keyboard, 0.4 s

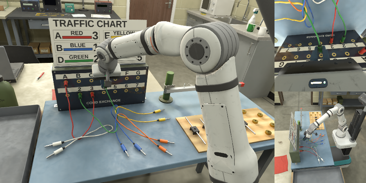R -111 438 765, -12 88 46, -96 1 -27, 13. Base. Camera 1464, 4 52 85, 100 -8 0

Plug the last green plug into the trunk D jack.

> a2 w8 x13
